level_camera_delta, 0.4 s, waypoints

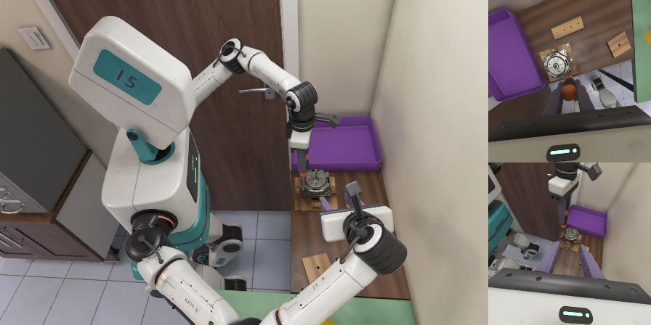R 125 646 409, -7 64 77, 100 0 8, 50. L 72 740 612, 0 100 0, -26 0 -97, 29. Base. Camera 970, -11 75 65, 99 15 0

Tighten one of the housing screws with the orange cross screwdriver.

R500500500500500500500 L504504501500604501472 B500500500
